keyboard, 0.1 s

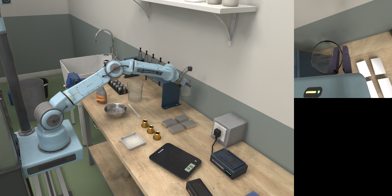R 282 603 1357, 75 57 33, 41 -1 -91, 9. Base. Camera 1693, 1 46 89, 100 -2 0

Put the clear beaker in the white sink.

> a10 r20 s3 x9
